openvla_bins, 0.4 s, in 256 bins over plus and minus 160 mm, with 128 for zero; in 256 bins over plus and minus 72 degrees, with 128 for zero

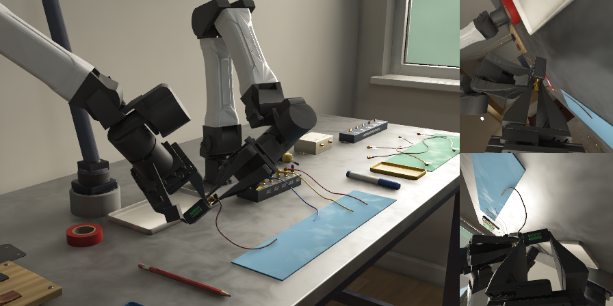R -61 97 951, 42 57 71, -78 62 -4, 44. L -28 80 1012, -61 53 -59, 65 76 2, 14. Camera 417, 0 -96 -27

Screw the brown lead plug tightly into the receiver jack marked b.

128 128 128 128 128 128 117 129 129 128 151 109 128 45
